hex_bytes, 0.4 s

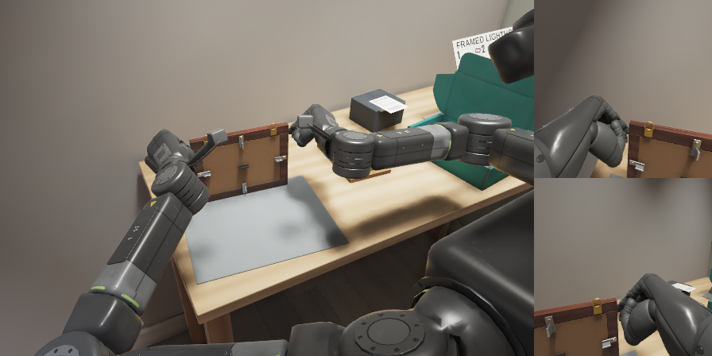R 46 452 783, -59 60 53, 28 -46 84, 0, tips 21 44 80, 17 47 124, 7 44 75, -10 40 66, -22 39 60. L -181 451 709, 17 60 78, 72 47 -51, 0, tips 21 -44 80, 17 -46 124, 6 -44 74, -10 -40 66, -23 -39 60. Base. Camera 608, -1 60 80, 100 2 0

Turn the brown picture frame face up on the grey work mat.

77A6046529DF6C18EFFFF8008008007FE8017F880080080080080080080080080076DA006496206BE70BFFF800800800800800800800800800800800800800800800800800800
